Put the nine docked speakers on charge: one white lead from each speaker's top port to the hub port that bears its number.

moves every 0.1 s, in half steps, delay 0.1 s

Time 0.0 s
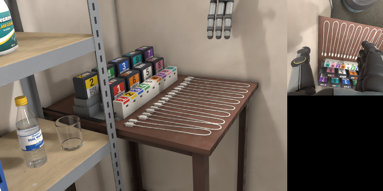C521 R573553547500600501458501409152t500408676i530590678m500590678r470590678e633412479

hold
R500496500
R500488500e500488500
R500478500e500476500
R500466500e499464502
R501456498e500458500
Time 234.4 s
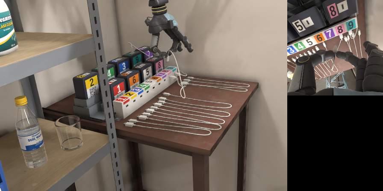C521 R518576561511599505585488551004t500485659i530594676m500512660r470602674e540409505

R499466515499538502500
R498470521499538502500
R496474525498536504500
R498478530496536504500
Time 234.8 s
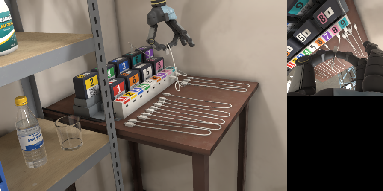C521 R518571564511599502595489529004t500485659i530594676m500512660r470602674e540407505

R498484535495536506500
R500488536493536505500
R498490535492536507500
R496492536492536507500
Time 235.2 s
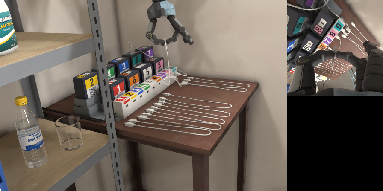C521 R517567571507600496600494505004t500485659i530594676m500512660r470602674e544408509

R496494536491536509500
R494496535489536508500
R492498534487536507500
R491504531487534509500
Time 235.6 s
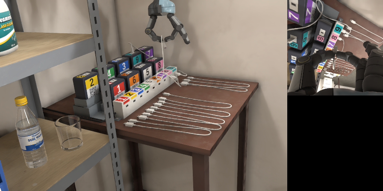C521 R515566578498599487597499476004t500485659i530594676m500512660r470602674e549413516

R487512527487534509500
R483516525485534508500
R479522519485532508500e523548534
R479526516487528507500e521546530
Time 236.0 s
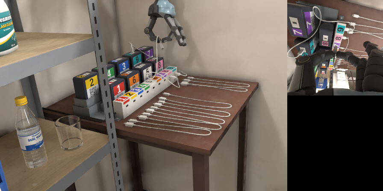C521 R513568583490597479590500457004t500485659i530594676m500512660r470602674e552419521

R480534513493518505500
R484536510
R489526504t500514490i500500501m500481488
Rt500510492i500498501m500486492r500499500
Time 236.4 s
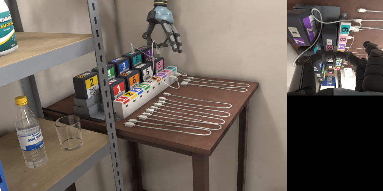C521 R509575585486596476585500447004t500485659i530594676m500512660r470602674e554429525

Rt500508494m500490495r500498501
Ri500499501
R500500500i500501500r500498501
Rr500499500
